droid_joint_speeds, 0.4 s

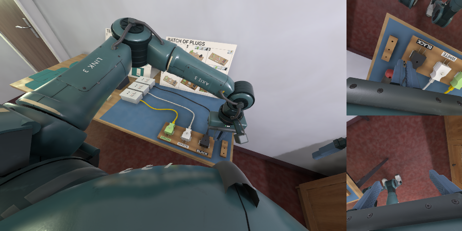R joints -31 118 17 110 108 -67 36, 400 -386 131, 0 0 -100, -14 -99 0, 110. L joints 101 6 -110 97 -81 70 99, 391 -39 79, 0 -1 -100, -21 98 -1, 8. Torso joints 357. Base. Head 23 49. Camera 102 30 482, 61 26 -75, 39 -92 0

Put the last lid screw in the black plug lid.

[0.00, 0.00, 0.00, 0.00, 0.00, 0.00, 0.00, 0.00, 0.14, 0.12, -0.16, 0.16, 0.08, -0.16, 1.82, 1.00, -0.002, 0.000, 0.000, 0.000, 0.00, 0.00]
